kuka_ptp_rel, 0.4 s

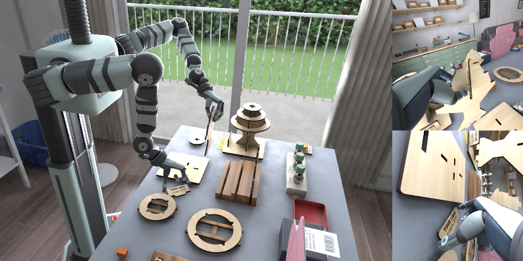R joints 107 -10 23 122 37 56 -16, 421 -105 16, 27 -35 -89, 79 62 -1, 59, tips 12 -11 103, 13 86 105, 6 37 62, -8 33 56. L joints 114 57 45 123 5 17 -34, 495 107 193, 5 -65 -76, -99 9 -14, 1, tips 14 -31 104, 19 -46 106, 4 -44 104, -10 -41 102. Torso joints 825. Base. Camera 683 -836 710, -22 83 -51, 96 27 1

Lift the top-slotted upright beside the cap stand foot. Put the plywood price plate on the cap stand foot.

R: PTP_REL {A1 -1.59, A2 -0.27, A3 -0.85, A4 -1.40, A5 -0.90, A6 0.47, A7 -0.72}
R: GRIP(59.9)
L: GRIP(0.1)
